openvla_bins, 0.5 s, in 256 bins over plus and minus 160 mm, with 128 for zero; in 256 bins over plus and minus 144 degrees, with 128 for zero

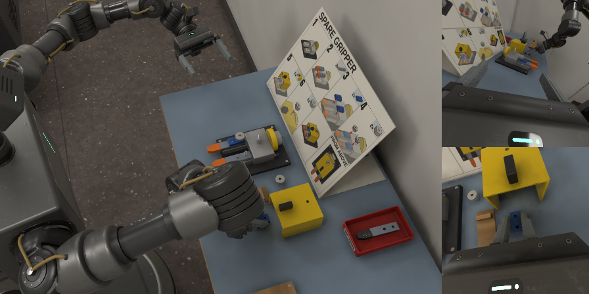R 101 182 1277, 73 20 66, 27 80 -54, 24. L -31 -239 1435, 52 77 -38, -85 43 -29, 110. Base. Camera 1190, -5 -55 -84

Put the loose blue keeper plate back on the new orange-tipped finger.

127 117 111 128 128 128 0 128 128 128 128 128 128 255 128 128 128
